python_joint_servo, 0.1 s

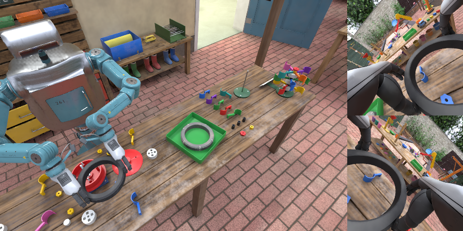R joints 90 21 -75 72 52 -70 44, 681 -110 189, 0 -1 -100, 99 12 0, 79, tips 11 1 124, 22 95 125, 7 94 125. L joints 89 16 -74 78 41 -87 69, 649 80 191, 0 1 -100, -98 -20 0, 80, tips 15 1 124, 24 -94 126, 6 -94 125. Torso joints 241. Base. Camera 1160 55 946, -59 37 -72, 57 82 -4
right.servo_j([1.575, 0.372, -1.307, 1.254, 0.904, -1.227, 0.769])
right.gripper.move(0.079)
right.move_thumb(0.011, 0.001, 0.124)
right.move_index(0.022, 0.095, 0.125)
right.move_middle(0.007, 0.094, 0.125)
left.servo_j([1.550, 0.271, -1.295, 1.355, 0.715, -1.516, 1.197])
left.gripper.move(0.080)
left.move_thumb(0.015, 0.001, 0.124)
left.move_index(0.024, -0.094, 0.126)
left.move_middle(0.006, -0.094, 0.125)
torso.move(0.241)
base.move(0.000, 0.000, 0.000)

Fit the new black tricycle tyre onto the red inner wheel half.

right.servo_j([1.536, 0.530, -1.292, 1.572, 0.870, -1.336, 0.932])
right.gripper.move(0.078)
right.move_thumb(0.015, 0.001, 0.124)
right.move_index(0.024, 0.094, 0.126)
left.servo_j([1.527, 0.285, -1.289, 1.533, 0.712, -1.606, 1.271])
left.gripper.move(0.065)
left.move_thumb(0.022, -0.004, 0.125)
left.move_index(0.024, -0.092, 0.126)
